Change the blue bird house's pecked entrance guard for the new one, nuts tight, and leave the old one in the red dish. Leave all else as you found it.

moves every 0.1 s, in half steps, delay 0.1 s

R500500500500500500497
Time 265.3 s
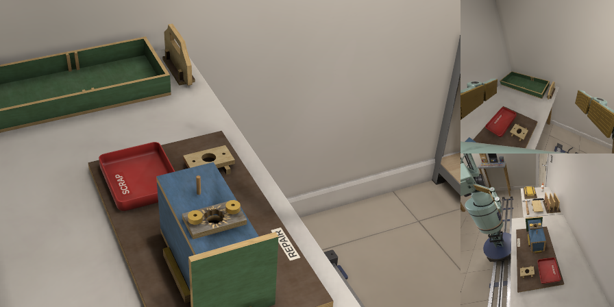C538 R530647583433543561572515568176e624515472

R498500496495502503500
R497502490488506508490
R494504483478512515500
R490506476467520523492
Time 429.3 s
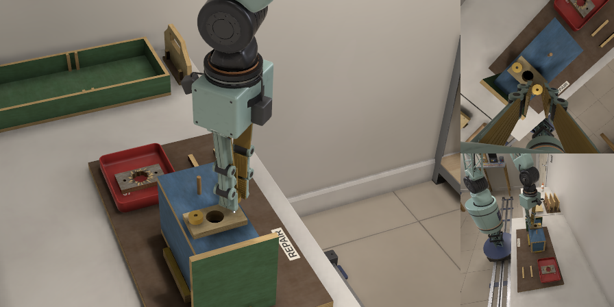C538 R501718499500600500550500586024e562534478

hold
hold
hold
R500502500
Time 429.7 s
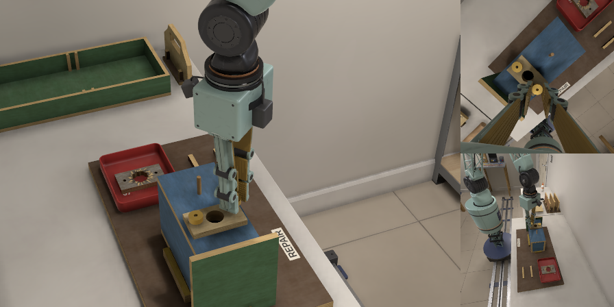C538 R501719499500600500549500587024e561535478

R499506498
R499510498
R500512500
R500510500
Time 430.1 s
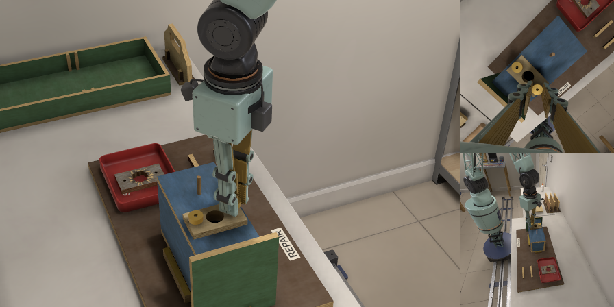C538 R501721499500600500549500587024e560536478

R500510500
R500506500
R500502500
R500500500
hold
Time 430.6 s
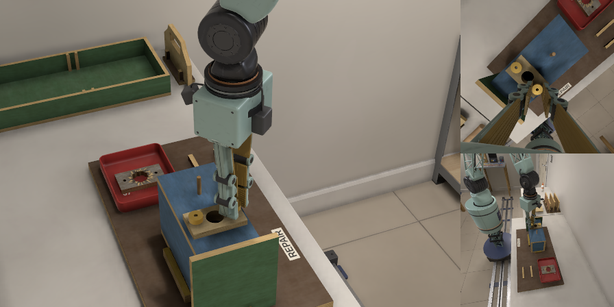C538 R501722499500600500549500587024e559536479

hold
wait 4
R502502499500506500500
R502502499500534500500
R502502499500564500500
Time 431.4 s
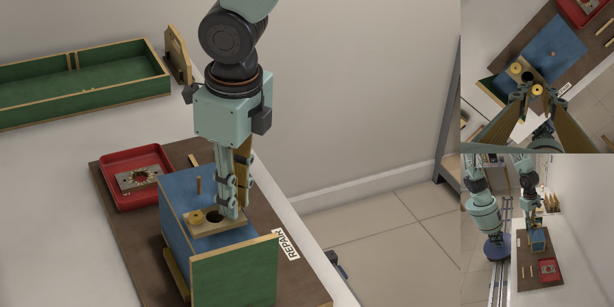C538 R501722499500600500558500581024e559536479

R502502499500580500500
R502502499500582500500
R502502499500582500500
R502502499500582500500
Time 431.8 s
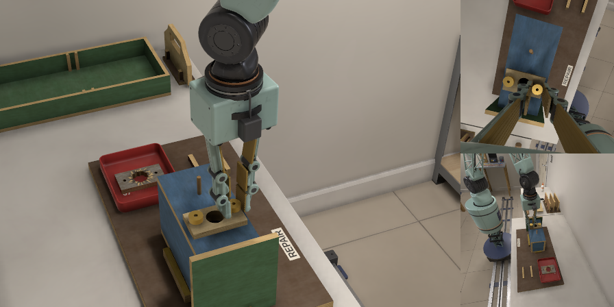C538 R501722499500600500594500534024e559536479

R502502499500584500500
R502502499500584500500
R502502499500582500500
R502502499500582500500
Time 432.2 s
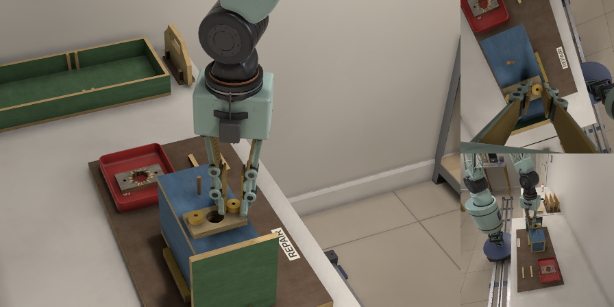C538 R501722499500600500596500473024e559536479

R502502499500582500500
R502502499500582500500
R502502499500582500500
R502502499500582500500
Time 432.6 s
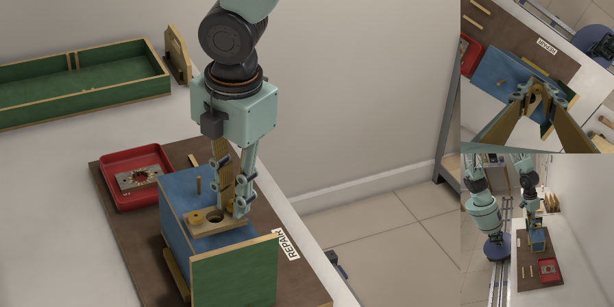C538 R501722499500600500563500422024e559536479

R502502499500582500500
R504502498500582500500
R504502498500582500500
R504502498500582500500
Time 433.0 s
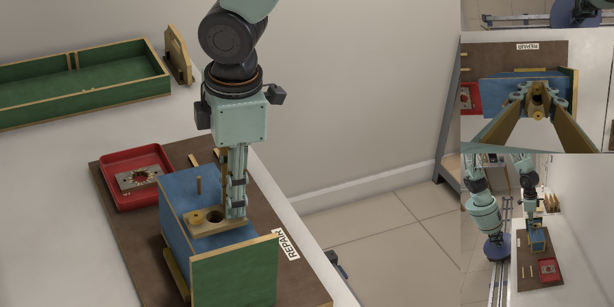C538 R501722499500600500506500400024e559536479

R504502498500582500500
R504502498500582500500
R504502498500582500500
R504502498499582498500
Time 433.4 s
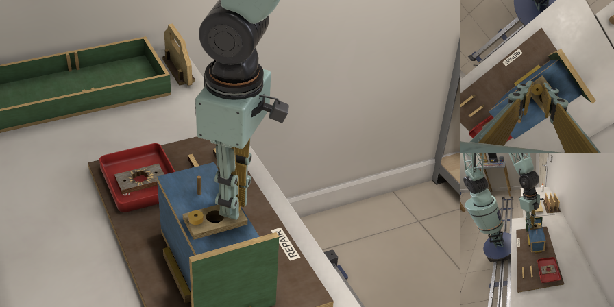C538 R501722499499600501447500415024e559536479

R504502498499582498500
R504502498500582500500
R504502498500582500500
R504502498498582501500
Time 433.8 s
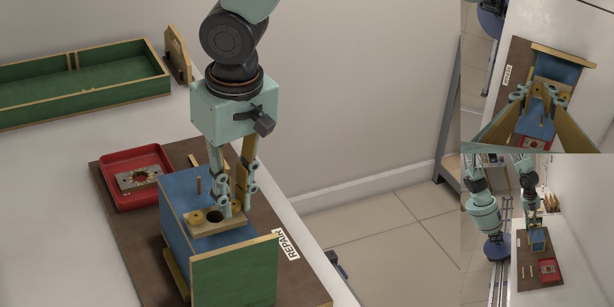C538 R501722499499600501411500455024e559536478

R504502498497582499500
R501502497497582499500
R501502497500582500500
R501502497500582500500
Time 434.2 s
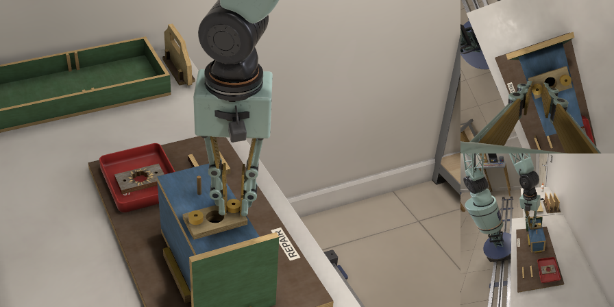C538 R501722499500600500401500515024e559536479

R501502497500582500500
R502502499498582501500
R502502499498582501500
R502502499498582501500
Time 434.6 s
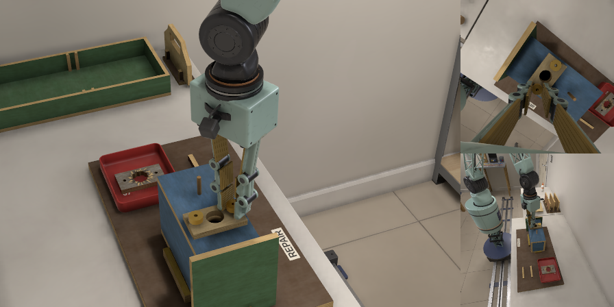C538 R501722499500600500433500575024e559536479

R501502497500582500500
R501502497500582500500
R502502499500582500500
R502502499500572500511
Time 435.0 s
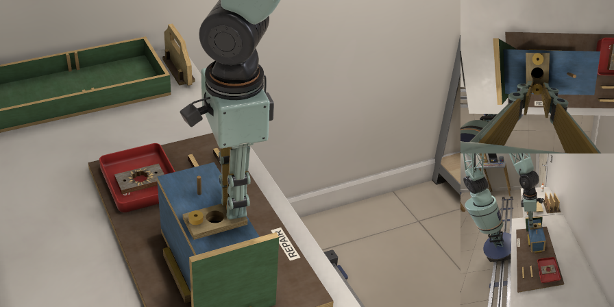C538 R501722499500600500489500599024e559536479

R502502499500540500500
hold
hold
R500500500500490500500
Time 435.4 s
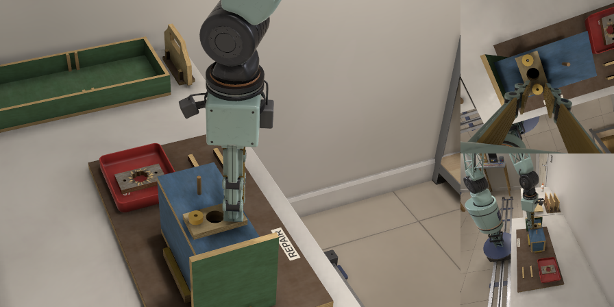C538 R502723499500600500507500600035e559536479

R500500500500460500500
R500500500500430500500
R500500500500418500500
R500500500499418498500
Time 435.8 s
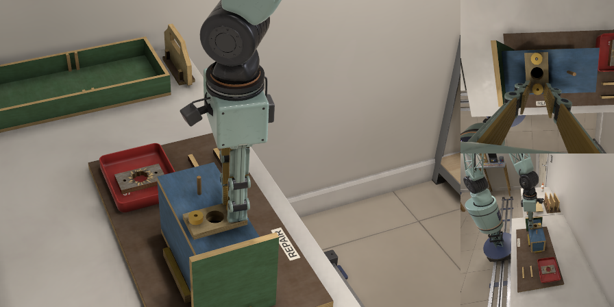C538 R502723499499600500464499593035e559536479

R500500500499418498500
R498500501500418500500
R500498500500418500500
R500500500500418500500
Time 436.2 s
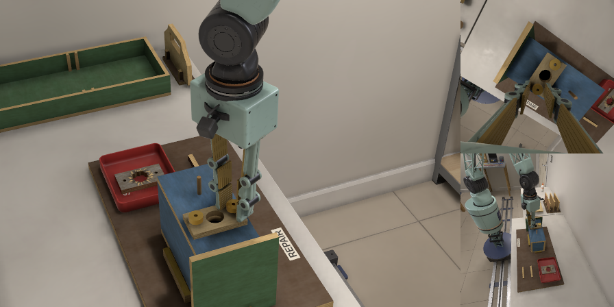C538 R502722499500600500416500555035e558537479

R500500500500418500500
R500500500500418500500
R500500500500418500500
R500500500500418500500
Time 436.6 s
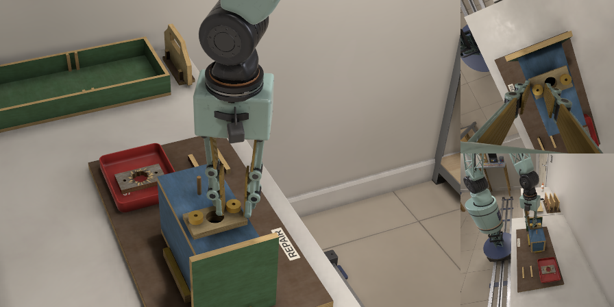C538 R501722499500600500400500496035e558536479

R500500500500418500500
R500500500500418500500
R500500500500420500500
R500500500500420500500
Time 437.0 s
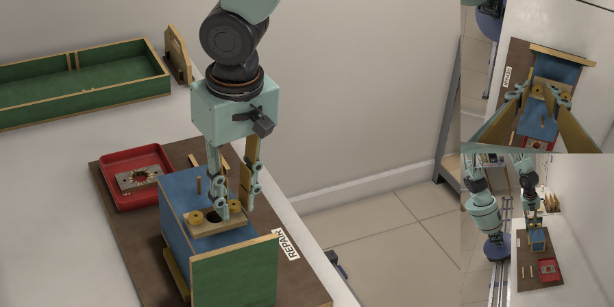C538 R501723499500600500421500439035e559536479

R500500500500418500500
R500500500500418500500
R500500500500418500500
R500500500500418500500
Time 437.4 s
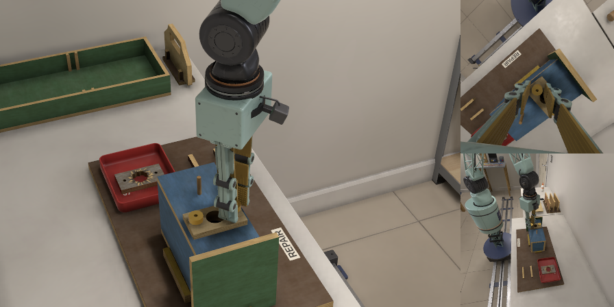C538 R501722499500600500472500404035e559536479

R500500500500418500500
R500500500500418500500
R500500500500418500500
R500500500500418500500
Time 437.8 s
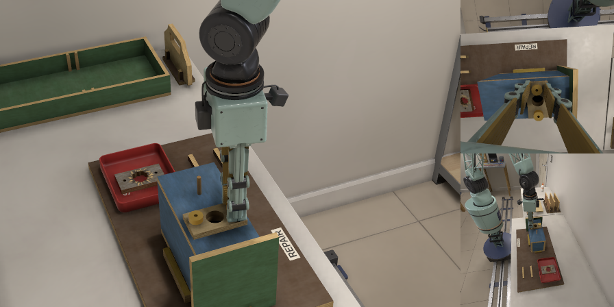C538 R501722499500600500533500406035e559536479

R500500500500418500500
R500500500500418500500
R500500500500418500500
R500500500500420500500
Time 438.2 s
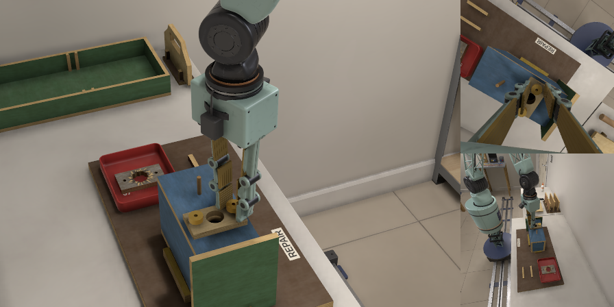C538 R501723498500600500582500443035e558537479

R500500500500420500500
R500500500501418502500
R500500500501418502500
R500500500500418500500
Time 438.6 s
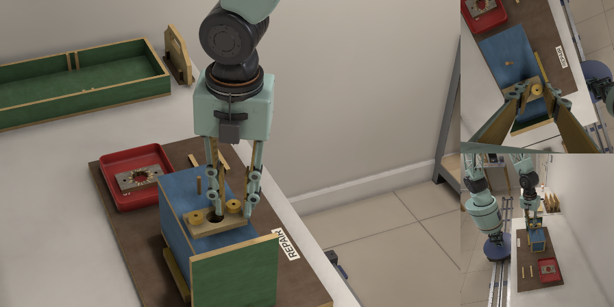C538 R501723498499600500600500493035e559536479

R500500500500418500500
R500500500500434500500
R500500500500466500500
hold
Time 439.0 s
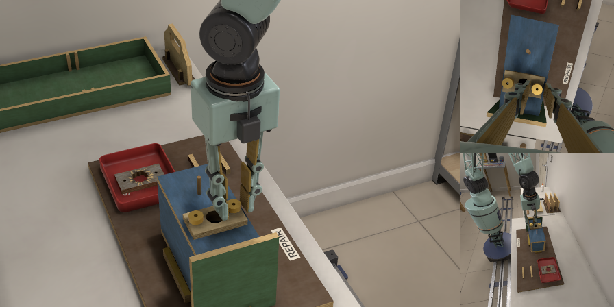C538 R501723498500600500589500546035e559536479

hold
hold
R500500500500502500475
R501500502500506500500
